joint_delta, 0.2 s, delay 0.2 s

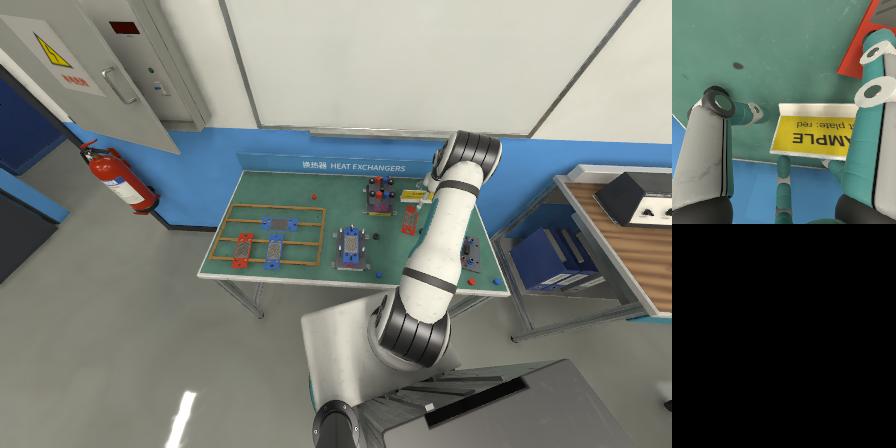R joints 40 56 76 -9 33 -45, 592 -471 42, 14 -24 -96, 97 22 9, 60, tips 0 -38 140, 111 -36 131, 22 31 140, -23 31 141, -111 -36 131. Torso joints 692. Base. Camera 13 164 829, 56 -16 -82, -27 -96 0

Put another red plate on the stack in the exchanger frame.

R499492502500506499501t500500500i502500499m500500500r500500500l498499499 B500500500
